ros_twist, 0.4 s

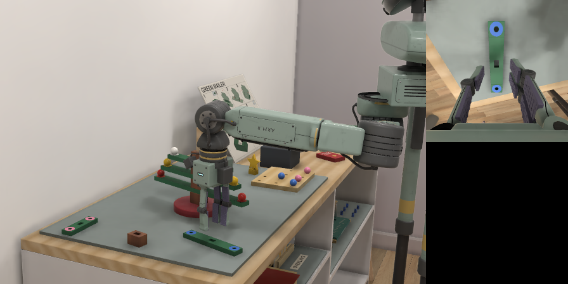R 650 281 72, 0 -1 -100, -60 -80 1, 46. Base. Camera 542 1618 585, 8 -97 -24, -100 -9 2

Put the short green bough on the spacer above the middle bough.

twist: {linear: {x: 0.000, y: 0.000, z: -0.029}, angular: {x: 0.00, y: 0.00, z: 0.00}}
gripper: {position: 0.046}
cmd_vel: {linear: {x: 0.000, y: 0.000}, angular: {z: 0.000}}
